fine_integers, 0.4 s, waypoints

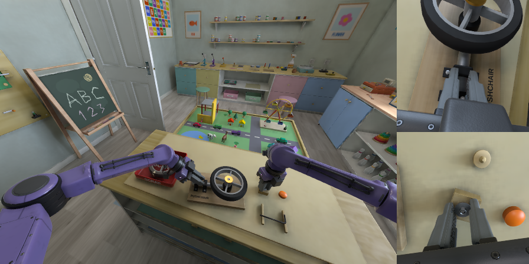R 453 -323 40, 0 0 -100, 12 -99 0, 22. L 483 -34 67, -15 -71 -69, -98 21 -1, 15. Base. Camera 134 -4 602, 80 -4 -60, -5 -100 0
45290,-32262,4008,31323,1884,38,2248,48312,-3390,6723,15277,-18878,6664,1496,0,0,0

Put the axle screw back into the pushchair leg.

45389,-32371,5193,31126,4072,39,35,48318,-3414,5752,15358,-18956,6498,1447,8,0,-2
